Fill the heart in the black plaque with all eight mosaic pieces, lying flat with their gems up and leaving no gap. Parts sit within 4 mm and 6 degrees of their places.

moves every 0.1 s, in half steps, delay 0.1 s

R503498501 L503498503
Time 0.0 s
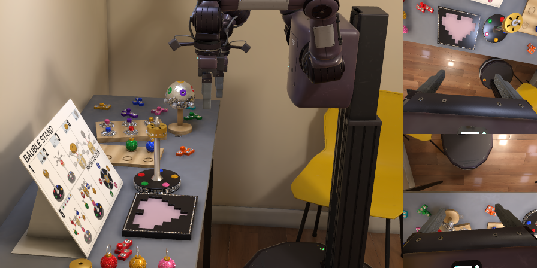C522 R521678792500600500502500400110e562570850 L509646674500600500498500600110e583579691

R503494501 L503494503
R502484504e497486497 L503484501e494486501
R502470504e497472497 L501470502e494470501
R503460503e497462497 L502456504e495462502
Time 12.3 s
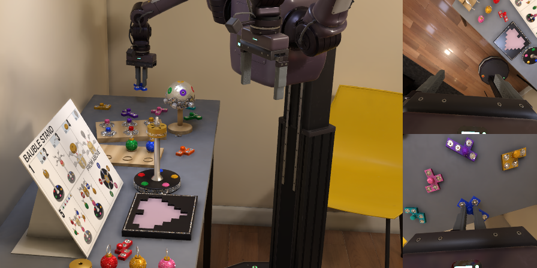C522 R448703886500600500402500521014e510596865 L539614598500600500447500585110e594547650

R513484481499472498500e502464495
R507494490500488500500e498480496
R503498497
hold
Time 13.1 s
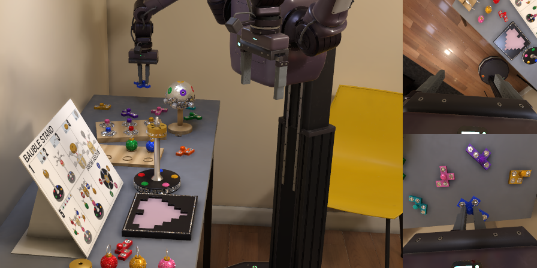C522 R446701880500600500400500506014e508591863 L541613597500600499446500584110e594547649

B531507537
B537508544
B536509543
B529507535
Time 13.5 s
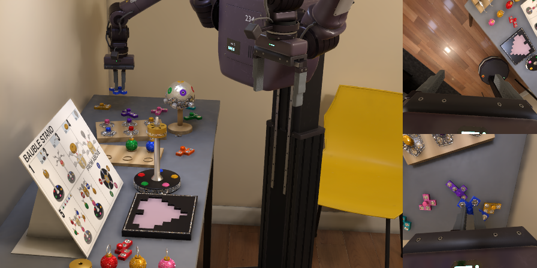C522 R421701853500600500400500495014e484591843 L548614582501600500436500577110e596547641

B516504520
hold
hold
hold
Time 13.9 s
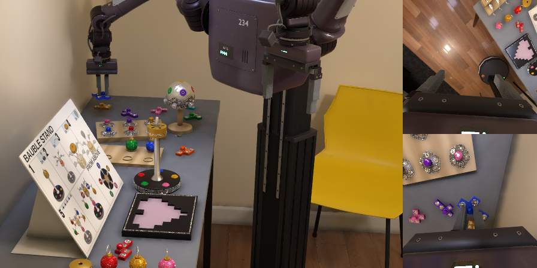C522 R416701846500600500400500491014e479591837 L553613580500600500434500575110e599547640

hold
hold
hold
hold
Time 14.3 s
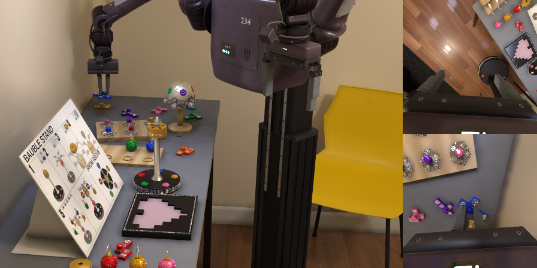C522 R415701845500600500400500491014e478591837 L551614579501600500434500575110e597547640

hold
hold
hold
R498488477e497492497
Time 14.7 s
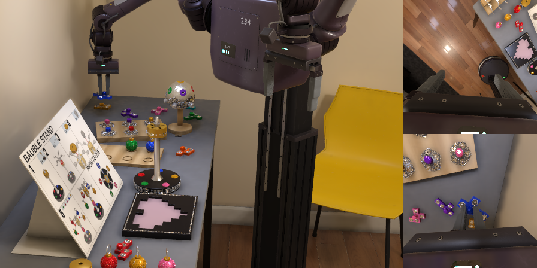C522 R416701845500600500400500492014e478591837 L552614580500600500434500575110e597547640

R497480449e498480495
R498482416e496488495
R498488387e490508498
R498494376
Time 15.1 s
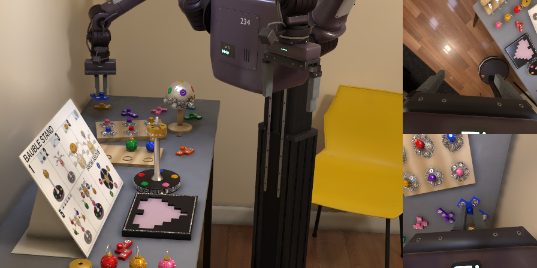C522 R414698828500600500400500491014e478589837 L552614580500600500434500575110e597547640

R498498376
R495502375
R495504375
R501504373
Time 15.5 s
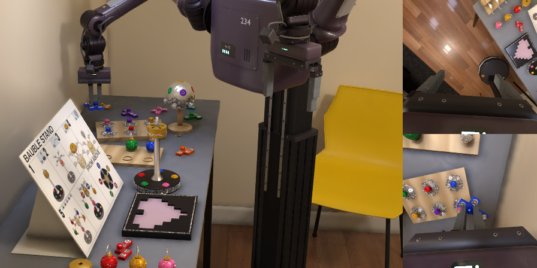C522 R413698800500600500400500491014e469594833 L552614580500600500434500575110e597547640

R506500375
R513498376
R520496377
R529492378498496501500
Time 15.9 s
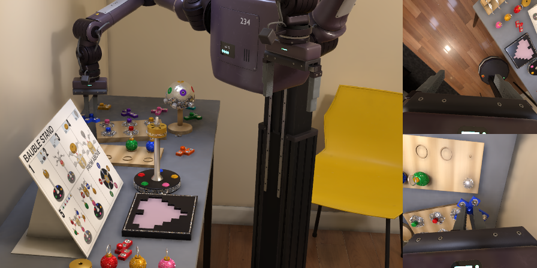C522 R416698768500600500400500491014e457602826 L552614580500600500434500575110e597547640

R537490381498490501500
R542488383500488500500
R547486385500488500500e442536427
R555484386499488498500e444528418
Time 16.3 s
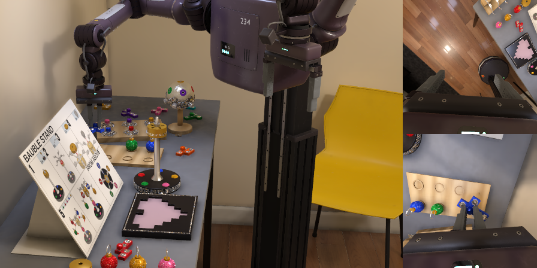C522 R425696745500600500401500483014e446611813 L552614580500600500434500575110e597547640

R558482389500488500500e445508411
R564482393500488500500e448488403
R566478397500488500500e455480398
R572478400499488498500e463474387
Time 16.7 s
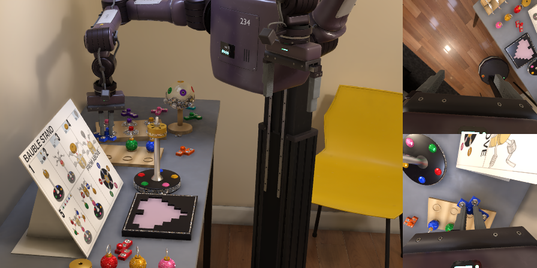C522 R438692721500600500403500474014e434610792 L552614579500600500434500575110e597547640

R574476401499488498500e473456381 Le496500495
R577476402498488501500e485438373
R578476404498488501500e500432371
R581478405499488498500e518426367
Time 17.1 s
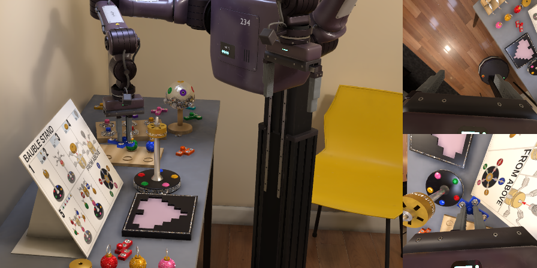C522 R457686696500600500407500464014e431597764 L552614579500600500434500575110e598547640

R581484405499488498500e532438370
R579490406500488500500e541470375
R579498406497488499500e550484381
R580512408497488499500e558490389
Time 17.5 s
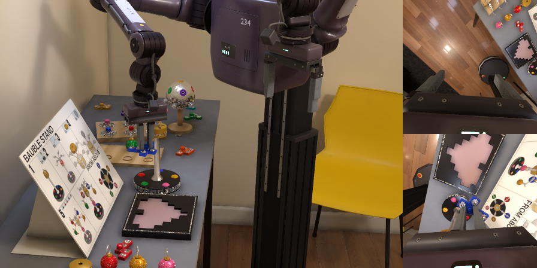C522 R473685677500600501410500457014e440587736 L552614579500600500434500575110e598547640

R576524410498488501500
R570546416498488501500
R561568429497488499500
R543586453497488499500
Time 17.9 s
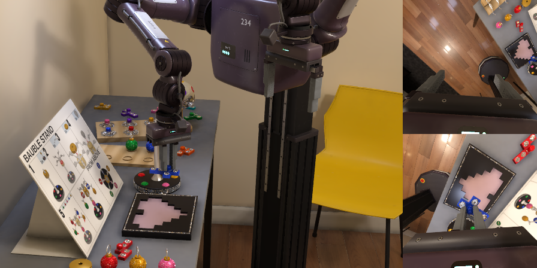C522 R488695657500600500414500449014e454594715 L552614579500600500434500575110e598547640

R522590475497490499500
R509570490497492499500
R503542501
R500518504
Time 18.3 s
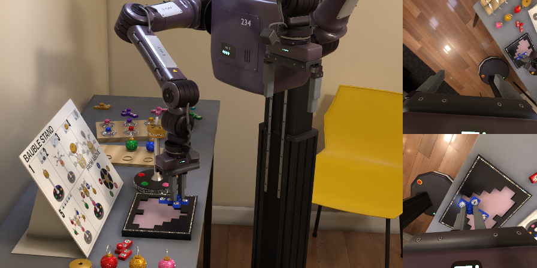C522 R492711654500600500417500444014e459603709 L552614579500600500434500575110e598547640

R500506504
R499500503
hold
hold
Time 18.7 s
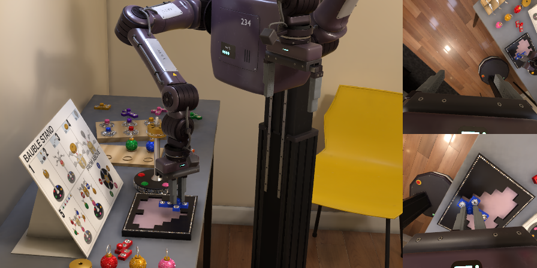C522 R492712653500600500417500444014e459604709 L552614579500600500434500575110e598547640

hold
R500498504
R499498507501500502500
hold
hold
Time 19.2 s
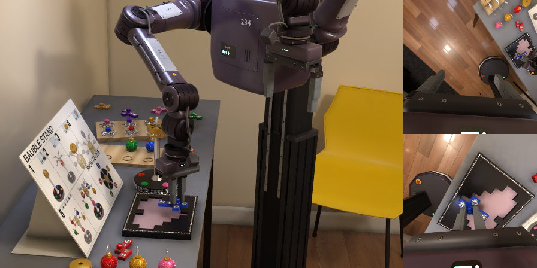C522 R491712654500600500417500444014e459604709 L552614579500600500434500575110e598547640

hold
R499500503
R499504503
R498508501499500498500
R498510501
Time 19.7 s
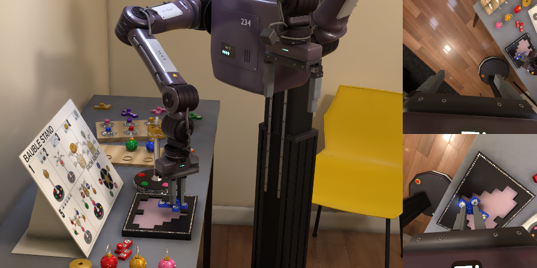C522 R491713654500600500417500444014e459604709 L552614579500600500434500575110e598547640

R499510503
R502510504
R502510504
R499510503
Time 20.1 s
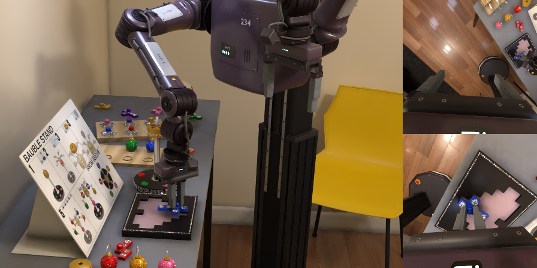C522 R491716654500600500417500444014e460606709 L552614579500600500434500575110e598547640

R499508503
R499508503
R501508502
R503506503
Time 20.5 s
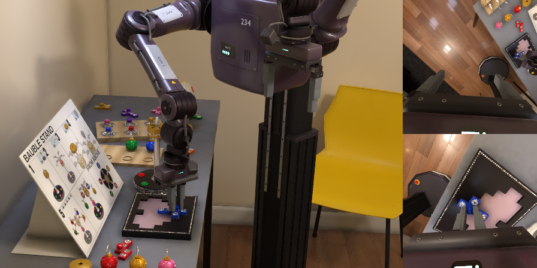C522 R491718654500600500417500444014e460608709 L552614579500600500434500575110e598547640

R502504504
R499502503
hold
R499500503
hold
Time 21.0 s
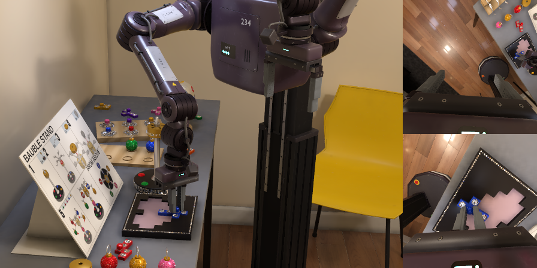C522 R491718654500600500417500444014e460608709 L552614579500600500434500575110e598547640

hold
R499500503500500500512
hold
hold
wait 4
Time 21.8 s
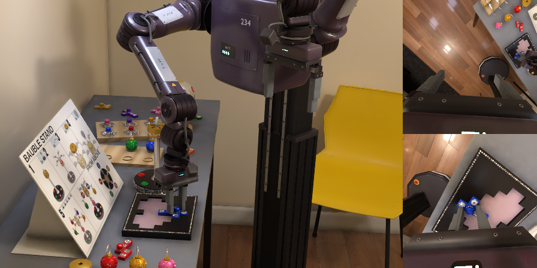C522 R491719654500600500417500444026e460608709 L552614579500600500434500575110e598547640

R502498504
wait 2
R499474503500504500500
R498446505500514500500
R494416511500534500500
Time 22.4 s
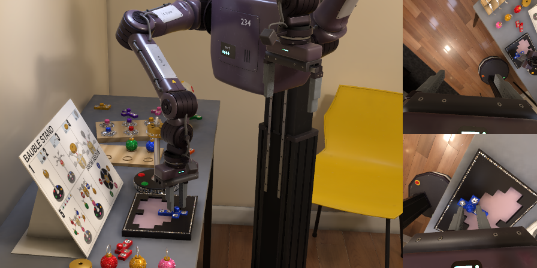C522 R491713654500600500414500448026e459605710 L552614579500600500434500575110e598547640

R487396521500554500500
R473396538500562500500
R460408557500564500500e453446558
R447428574500566500500e455434570
